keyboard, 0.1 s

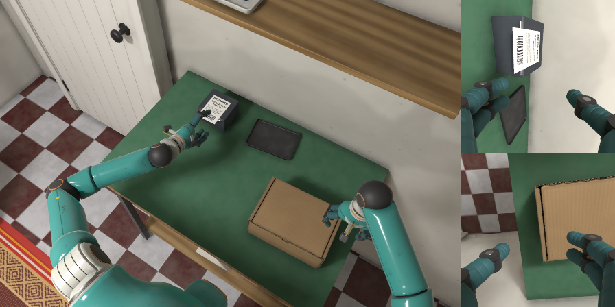R 312 972 345, 0 100 5, -84 -3 54, 68, tips 0 -43 145, 12 42 147, -12 42 147. L -85 1043 744, 52 38 77, 20 -92 32, 68, tips 0 43 145, 12 -42 147, -12 -42 146. Base. Camera 2007, 0 86 51, 100 0 0

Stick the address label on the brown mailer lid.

R> d1 r1 w1 l1
